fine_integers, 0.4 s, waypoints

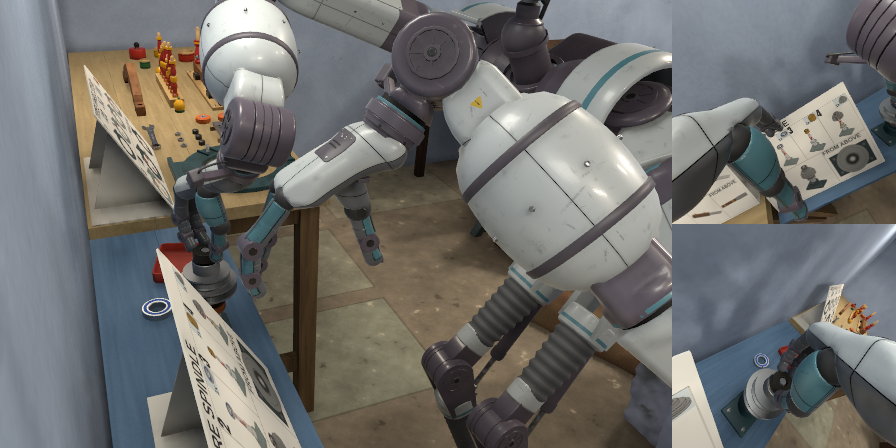R 693 -9 196, -1 -1 -100, 36 -93 1, 30, tips 19 34 152, 33 85 154, 8 83 154. L 627 297 334, 0 0 -100, -100 0 0, 119, tips 22 14 152, 30 -130 154, 6 -130 154. Base. Camera 841 833 703, -36 -80 -48, -92 39 4
69251,-918,19590,30773,5761,-129,2990,1948,3371,15242,3277,8474,15381,835,8329,15383,62668,29736,33405,-22183,22209,22,11900,2155,1365,15191,2990,-12961,15359,581,-13012,15448,0,0,0

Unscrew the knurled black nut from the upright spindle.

69610,-1030,19510,25102,18727,-80,1475,2348,5271,14742,3200,7625,15191,835,7429,15083,62789,29777,33346,-22185,22202,48,11900,2155,1365,15191,2990,-12961,15359,581,-13011,15448,3,-4,2
